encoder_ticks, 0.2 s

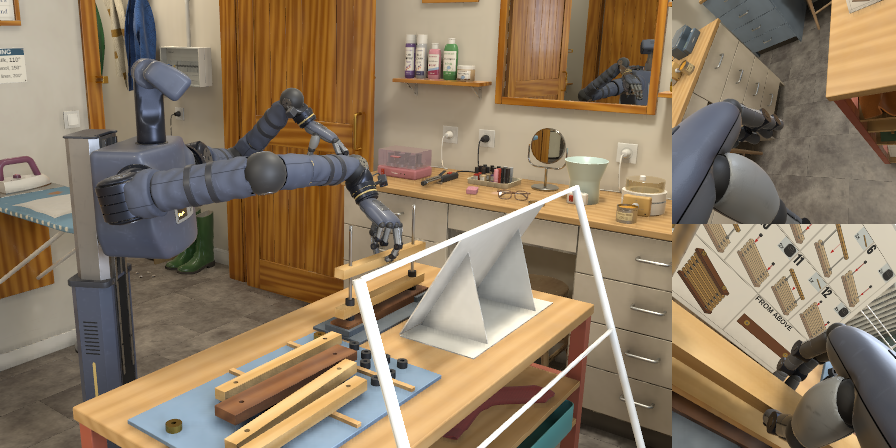R joints 103 5 -105 70 70 -93 92, 637 -38 154, -8 -13 -99, 85 -52 0, 22, tips 15 28 124, 22 65 126, 6 65 125, -11 43 56, -22 42 51. L joints 15 78 26 116 81 -98 20, 418 446 278, 0 0 -100, -100 0 0, 96, tips 15 12 123, 21 -106 124, 4 -106 125, -13 -107 122, -28 -104 102. Torso joints 676. Base. Camera 760 -1720 687, -14 96 -26, 99 14 0
3219,2105,858,2842,2849,995,3098,22,15,28,124,22,65,126,6,65,125,-11,43,56,-22,42,51,2219,2932,2347,3369,2974,928,2281,96,15,12,123,21,-106,124,4,-106,125,-13,-107,122,-28,-104,102,676,0,0,2048

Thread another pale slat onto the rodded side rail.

3219,2106,859,2844,2850,994,3099,8,19,55,114,21,49,120,6,52,120,-11,43,56,-21,42,51,2219,2932,2348,3369,2974,928,2281,96,15,12,123,21,-106,124,4,-106,125,-13,-107,122,-28,-104,102,676,0,0,2048
